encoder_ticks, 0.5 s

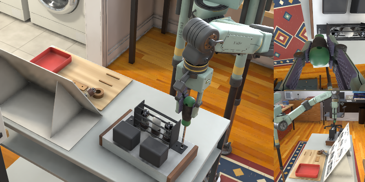R joints -51 112 71 71 74 114 -15, 766 124 228, 0 0 -100, -20 -98 0, 31. Torso joints 608. Base. Camera 1631 356 1037, -69 -32 -65, -45 89 4
1463,3319,2860,2851,2892,3341,1880,31,608,0,0,2048

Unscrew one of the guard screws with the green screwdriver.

1465,3314,2851,2856,2897,3346,2639,19,608,0,0,2048
